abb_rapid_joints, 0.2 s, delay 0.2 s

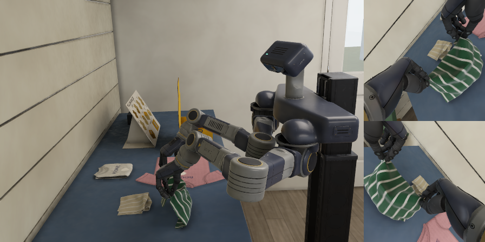R joints -71 88 79 111 -57 -80 -60, 485 -72 136, 5 1 -100, 94 33 5, 0, tips 16 43 123, 21 57 125, 4 56 125, -12 51 122, -28 53 109. L joints 47 100 -87 112 70 -63 53, 485 103 136, 4 -2 -100, -94 34 -4, 0, tips 15 -39 124, 21 -52 126, 4 -52 126, -12 -47 122, -28 -49 109. Torso joints 477. Base. Camera 403 1216 728, 2 -96 -29, -100 -1 -4
T_ROB_R: MoveAbsJ [-70.6,87.6,79.0,111.3,-57.5,-80.4,-59.8], vmax, fine, tool0;
T_ROB_R: g_MoveTo 0.0;
T_ROB_R: Set_thumb [15.8,42.8,122.7];
T_ROB_R: Set_index [21.2,57.1,125.5];
T_ROB_R: Set_middle [4.3,56.1,124.8];
T_ROB_R: Set_ring [-12.1,51.4,121.9];
T_ROB_R: Set_little [-27.9,53.2,109.3];
T_ROB_L: MoveAbsJ [47.0,99.6,-86.8,112.4,69.6,-62.6,53.3], vmax, fine, tool0;
T_ROB_L: g_MoveTo 0.0;
T_ROB_L: Set_thumb [14.5,-38.6,124.4];
T_ROB_L: Set_index [20.8,-51.9,125.8];
T_ROB_L: Set_middle [3.8,-51.8,125.9];
T_ROB_L: Set_ring [-12.4,-47.1,122.0];
T_ROB_L: Set_little [-27.6,-48.9,109.3];
Set_torso [477.2];
Set_base [0.0,0.0,0.0];

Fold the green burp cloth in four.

T_ROB_R: MoveAbsJ [-66.2,92.0,74.1,104.2,-63.5,-83.4,-56.1], vmax, fine, tool0;
T_ROB_R: Set_thumb [15.9,50.1,120.1];
T_ROB_R: Set_index [20.6,49.0,122.5];
T_ROB_R: Set_middle [4.4,53.8,123.8];
T_ROB_R: Set_ring [-12.1,51.3,122.0];
T_ROB_R: Set_little [-27.8,53.6,109.3];
T_ROB_L: MoveAbsJ [44.0,100.6,-80.6,105.0,75.9,-68.3,46.1], vmax, fine, tool0;
T_ROB_L: Set_thumb [16.8,-52.4,119.6];
T_ROB_L: Set_index [20.2,-43.8,122.6];
T_ROB_L: Set_middle [4.6,-47.9,123.7];
T_ROB_L: Set_ring [-12.5,-47.0,122.0];
T_ROB_L: Set_little [-27.7,-49.1,109.3];
Set_base [0.1,0.0,0.0];
